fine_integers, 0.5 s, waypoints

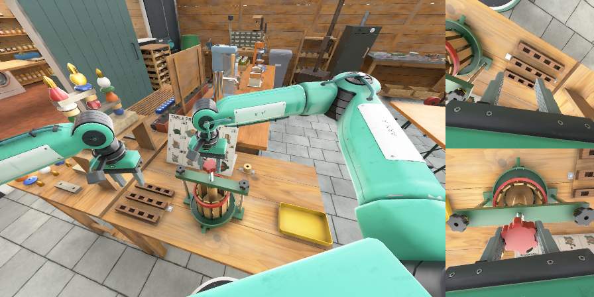R 483 -58 294, -1 0 -100, 39 92 0, 50. L 483 201 294, 1 0 -100, 20 98 0, 51. Base. Camera 135 -19 699, 72 -18 -67, -23 -97 0
48328,-5757,29405,-6197,-30702,-9,5007,48251,20059,29359,3076,31202,-41,5122,0,0,0

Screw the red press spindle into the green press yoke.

48730,-5690,29294,-17431,-26079,146,6408,48324,20082,29330,3077,31207,-33,5122,18,-5,-1
